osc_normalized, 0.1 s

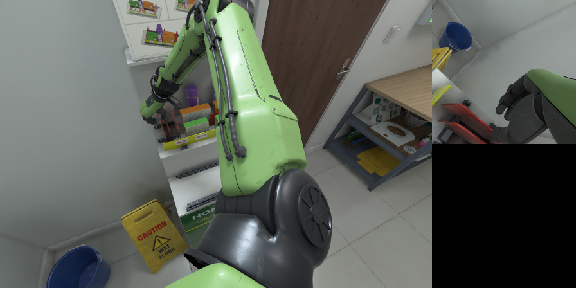R 568 -463 1100, 20 -41 -89, 68 71 -18, 19, tips 15 30 125, 24 64 125, 6 64 125, -10 40 66. Base. Head -62 48. Camera 88 -70 1579, 31 -59 -74, -88 -47 0

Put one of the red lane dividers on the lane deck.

[-0.001, -0.001, -0.057, 0.000, 0.000, 0.000, 0.61, 0.000, 0.000, 0.000, 0.000, 0.000, 0.000, 0.000, 0.000, 0.000, 0.000, 0.000, 0.000, 0.000, 0.000, 0.000, 0.000, 0.000]
